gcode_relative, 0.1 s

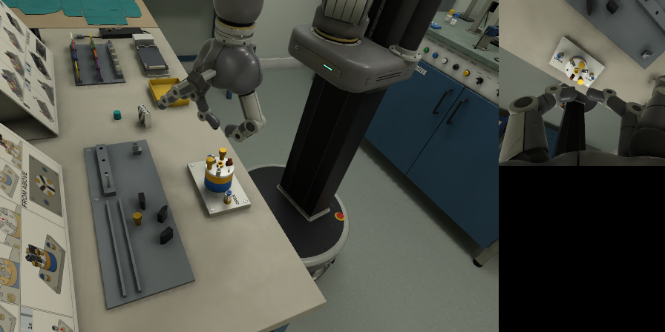R 551 192 990, 0 0 -100, 37 -93 0, 15, tips 0 -21 158, 30 125 157, 0 18 160, -30 123 158. Base. Camera 841 601 1357, -51 -55 -66, -81 56 16

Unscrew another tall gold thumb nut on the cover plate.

G91 G1 X-1.9 Y-0.8 Z-16.5 A-0.1 B0.2 C-2.4 S15.4
